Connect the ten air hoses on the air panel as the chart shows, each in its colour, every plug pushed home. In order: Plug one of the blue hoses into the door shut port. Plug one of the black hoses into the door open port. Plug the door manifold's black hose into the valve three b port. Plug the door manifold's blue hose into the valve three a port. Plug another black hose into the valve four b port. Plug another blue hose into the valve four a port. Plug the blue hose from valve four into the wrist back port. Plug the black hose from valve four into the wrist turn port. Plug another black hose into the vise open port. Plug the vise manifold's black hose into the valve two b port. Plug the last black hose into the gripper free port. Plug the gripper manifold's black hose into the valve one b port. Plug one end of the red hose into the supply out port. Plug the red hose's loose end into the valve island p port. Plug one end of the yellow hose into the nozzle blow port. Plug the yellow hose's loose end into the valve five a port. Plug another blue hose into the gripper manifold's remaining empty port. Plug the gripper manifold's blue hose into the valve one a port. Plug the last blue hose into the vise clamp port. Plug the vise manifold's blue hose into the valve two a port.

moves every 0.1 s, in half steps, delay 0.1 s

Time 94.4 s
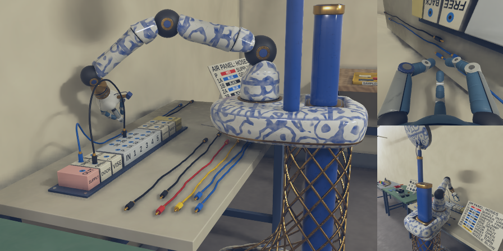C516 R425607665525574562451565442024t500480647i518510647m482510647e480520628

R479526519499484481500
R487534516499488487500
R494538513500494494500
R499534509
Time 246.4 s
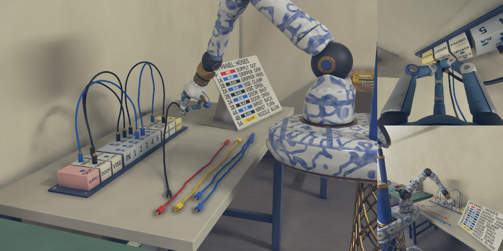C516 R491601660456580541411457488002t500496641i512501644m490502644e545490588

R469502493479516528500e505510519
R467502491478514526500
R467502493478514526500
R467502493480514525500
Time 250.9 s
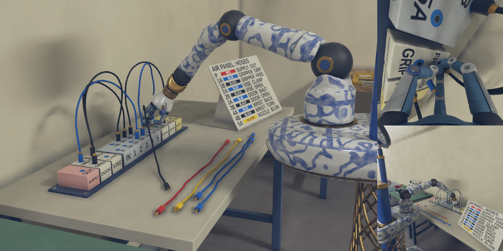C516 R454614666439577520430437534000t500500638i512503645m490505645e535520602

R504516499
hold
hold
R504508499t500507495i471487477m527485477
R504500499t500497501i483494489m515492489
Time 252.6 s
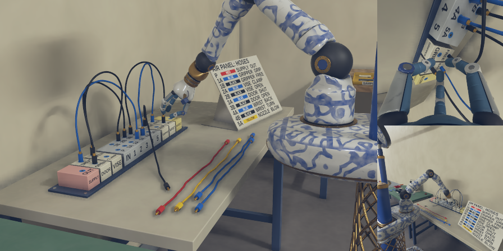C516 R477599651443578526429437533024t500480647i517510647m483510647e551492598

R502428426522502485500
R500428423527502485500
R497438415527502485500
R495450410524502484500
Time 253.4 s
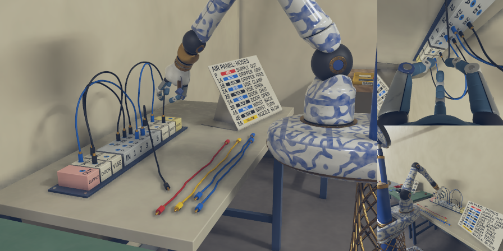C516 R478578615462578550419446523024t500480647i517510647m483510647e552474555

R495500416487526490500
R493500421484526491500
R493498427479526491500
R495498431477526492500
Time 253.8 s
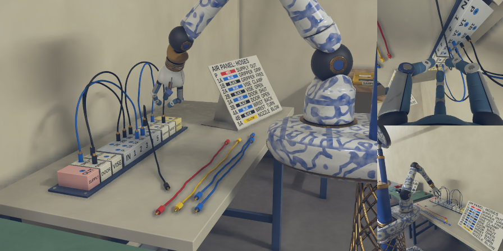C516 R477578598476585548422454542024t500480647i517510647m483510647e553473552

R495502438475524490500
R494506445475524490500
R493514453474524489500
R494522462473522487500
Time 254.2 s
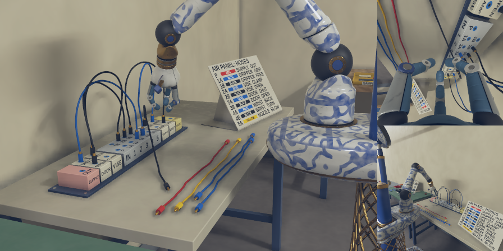C516 R477579584490593535429469563024t500480647i517510647m483510647e550475553

R497530469472522487500
R496532474472520487500
R495532476472520487500
R496534478472520487500
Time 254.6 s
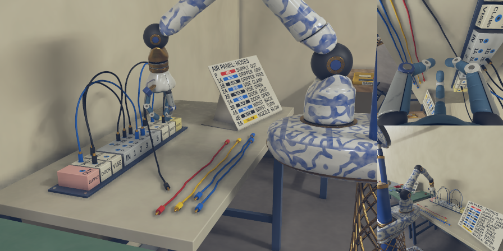C516 R476586577504599516438490578024t500480647i517510647m483510647e543481558

R498534477470518490500
R498534479470518490500
R498532479470518488500
R499532481468518489500
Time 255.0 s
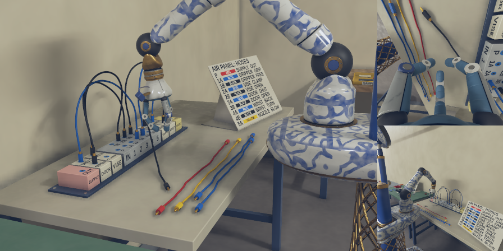C516 R476593571514599493450513586024t500480647i517510647m483510647e537488564

R499532481469516491500
R499530481469516491500
R497530482469516491500
R500532483467516491500
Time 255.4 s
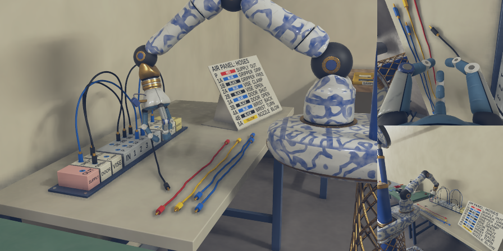C516 R476600566519593469462536585024t500480647i517510647m483510647e532496573

R500530483467516493500
R499530481467516493500
R500530483470514494500
R501534485470514494500
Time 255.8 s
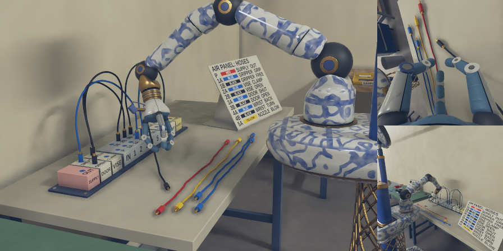C516 R476606561519582446474558578024t500480647i517510647m483510647e529507582

R502538484476510494500
R503542486483506496500
R501526491
R501508497498502501500
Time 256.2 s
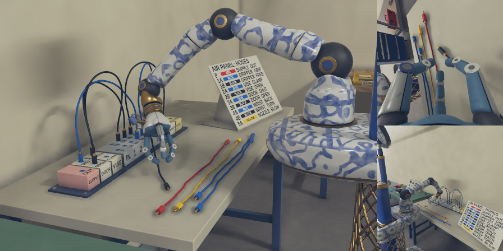C516 R476614558518571432482570569024t500480647i517510647m483510647e527518588

hold
hold
R500516496
R502530493
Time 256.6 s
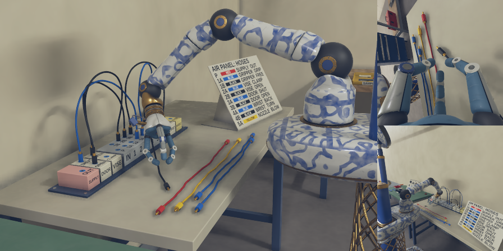C516 R476615558518571432482570569024t500480647i517510647m483510647e527518588

R502522495
R501508497
hold
hold
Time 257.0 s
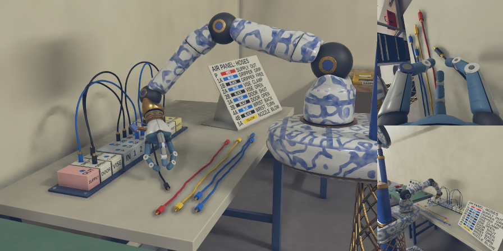C516 R476619557518571432482570569024t500480647i517510647m483510647e526521588

hold
hold
R506506476497500499500
R512514453497502499500
R511520446
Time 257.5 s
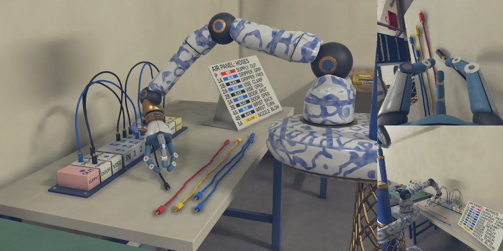C516 R477620553518570431482571568024t500480647i517510647m483510647e525521588

R511520455
R509524469
R504528483
R502528493
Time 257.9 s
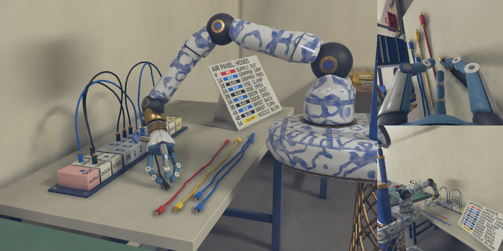C516 R479625544518570431483571568024t500480647i517510647m483510647e524522585

R499524498
R500514500
hold
R502506499i501504501m499504501
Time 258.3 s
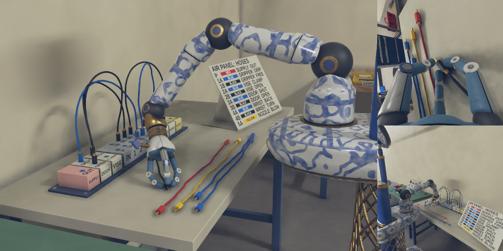C516 R479628544517570431482571568021t500480647i517506645m484506645e523525585

Ri501506502m499505502
Rt500503500i498504502m501503502
Rt500506500i496502501m503502501
Ri495501501m504501501
Rt500506500i495501501m505501501
Rt500503499i496501499m504501499
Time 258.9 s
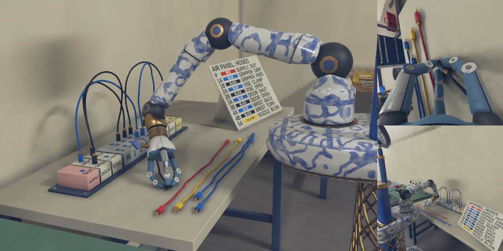C516 R479629544517571431482571568013t500486647i514504646m486505646e523525585

Rt500510494i486496492m514496492
Rt500517489i477491484m523491484
R500504500t500515490
Rt500512493i480494488m520493488
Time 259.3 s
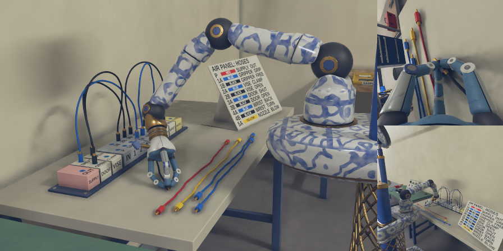C516 R479629544517570431482571568005t500491644i511501644m489502644e523525585

hold
Ri479494488m520494488
Rt500511494i478494487m522494487
Rt500512493i477494486m523493486
R500502500t500513492i476493484m523493484
R500500500t500514492m524493484
R500498500i475493483m525492483
R500492500t500514491i476491483m524491483
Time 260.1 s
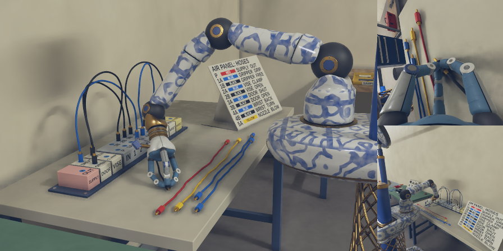C516 R479629544517570431483571568004t500492643i511501644m489502644e523525585

R499478503
R499462503501500502500
R498454507504498505500
R495454510505496509500
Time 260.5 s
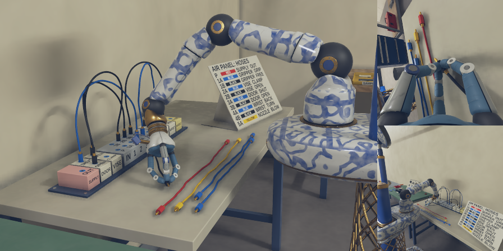C516 R479624544517571431482571568002t500494642i511502644m489502644e524521585

R496472506505498507500
R499490503
hold
R500500500
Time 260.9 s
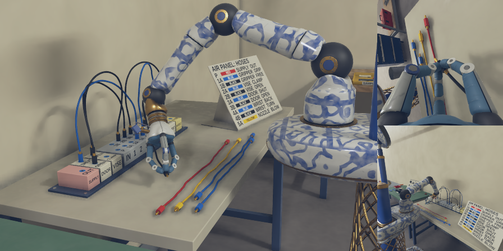C516 R478618545515574434478567571002t500495642i511502644m489502644e526514584

hold
hold
hold
R499500498
hold
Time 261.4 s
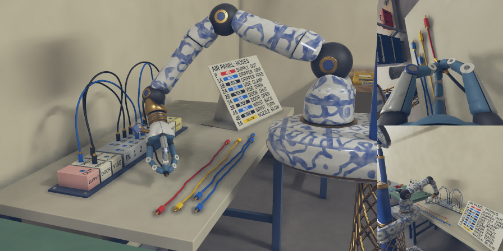C516 R478618545515574434478568570002t500495642i511502644m489502644e526514584

hold
hold
R495482510507496512500
R491464521515492522500
R490458525519490527500
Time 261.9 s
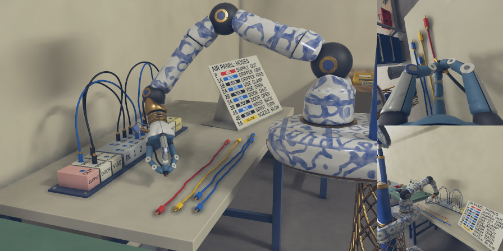C516 R477617546513575436475565572002t500495642i511502644m489502644e527512584

R489460528520490529500
R487460528522490528500
R487460528523488526500
R487464527523488526500
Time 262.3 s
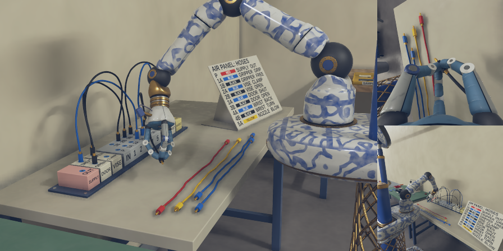C516 R475608552500585448458547578002t500495641i511502644m489502644e534499582

R486470529523488527500
R485478534523488527500
R482484537525488525500
R481492540524486523500
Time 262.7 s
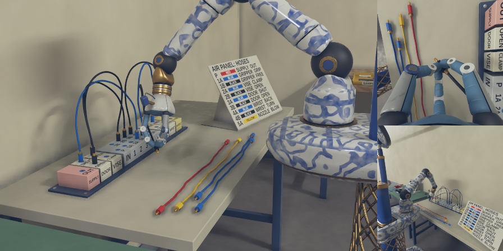C516 R471602559486592463443523579002t500495641i511502644m489502644e540490579

R480496542526486524500
R482500543526488524500
R482500541528488523500
R482500541528488521500
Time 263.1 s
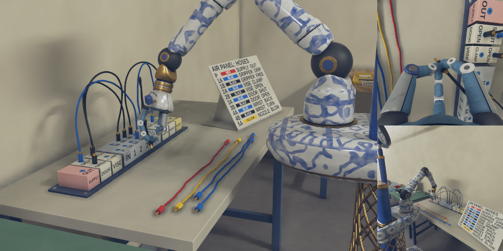C516 R467601568474594477434501576002t500495641i511502644m489502644e543486577

R480500542528488521500
R480500542529488521500
R481502544531488520500
R480502542531488520500
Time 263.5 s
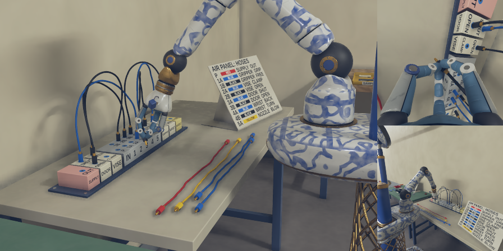C516 R462601579459591495429472565002t500495641i511502644m489502644e543485575

R482502541531490518500
R482502541531490518500
R480504542532490517500
R479506545532490517500
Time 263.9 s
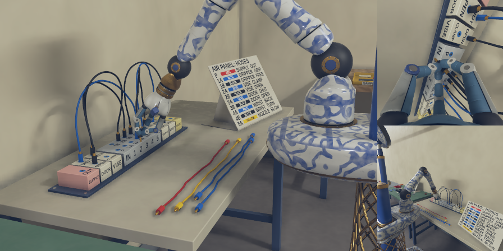C516 R457601588446583511430448550002t500495641i511502644m489502644e541486571

R476506544530492516500
R468508540527494513500
R459510537521496509500
R446514534513498506500
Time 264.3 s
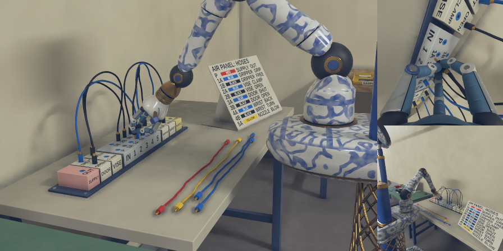C516 R451602598436573524434432532002t500495641i511502644m489502644e535490566

R439518530
R440518528503500501500
R445516524
R456514519
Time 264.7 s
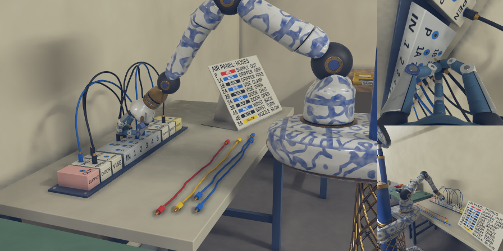C516 R439606605434570527435429527002t500495641i511502644m489502644e528500567

R469510514
R484506508
hold
hold
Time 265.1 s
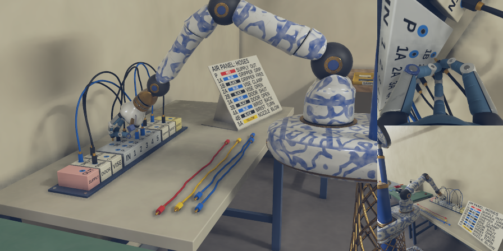C516 R431608608434570527435429527002t500495641i511502644m489502644e525506569

hold
hold
R496506500
R493512498
R493510498
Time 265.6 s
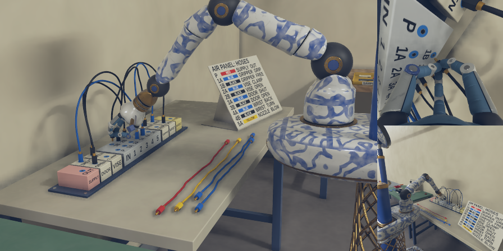C516 R431608608434570527435428527002t500495641i511502644m489502644e525507569

R497504499
R502504499
R503504501
R501506502
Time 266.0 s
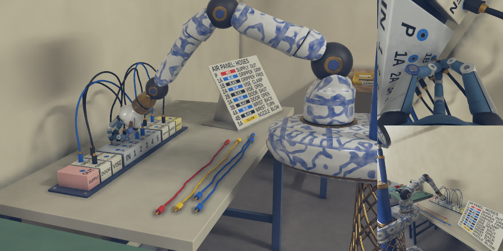C516 R430610608434570527436428527002t500495641i511502644m489502644e524508569

R500506500
R500506500
R500506500
R500506500
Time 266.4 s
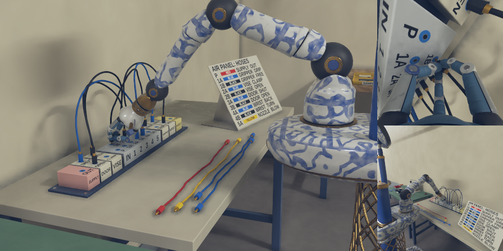C516 R430611608434570527436428527002t500495641i511502644m489502644e524509569

hold
hold
Rt500513492i472489479m527488479
R500506500499500496500t500515490i470487476m529487476
R500508500497500493500t500515489i470487475m530487475
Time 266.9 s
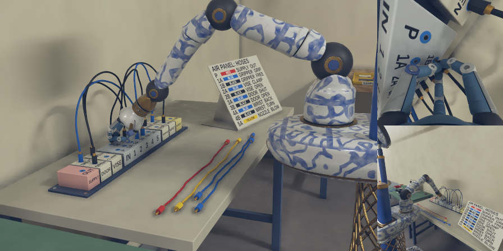C516 R430612608434570527436428527002t500496641i511502644m489502644e523509569

R500510500496500491500t500515489
R502510499496500489500
R502512499496500489500
R502514499496500489500
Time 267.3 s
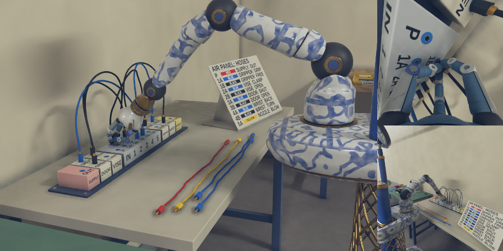C516 R430613608438574526432432528001t500497640i511502645m489503644e523510570

R502516499494500490500
R504520499494500490500
R504522499t500512492
R502520499
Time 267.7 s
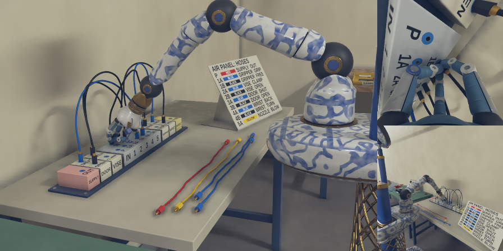C516 R430613608441577524429437530000t500499639i511503645m489504645e523511572

R503516497
Ri469485474
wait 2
R502510499t500508494i472486477m527486478
R502502499t500498501i484493490m515492490
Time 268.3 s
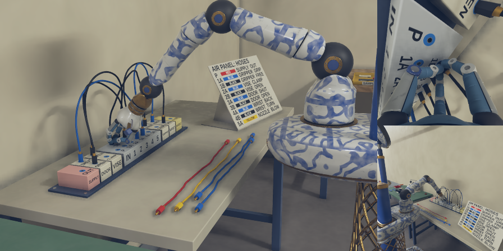C516 R430615608442578524428438530000t500500639i511504645m489505645e523512572

R503492497t500485506i500503499m500502499
R507484495t500481508i506506502m494506502
R514474492t500483506i506508502m493507502
R524472491t500492502i506506502m493506502
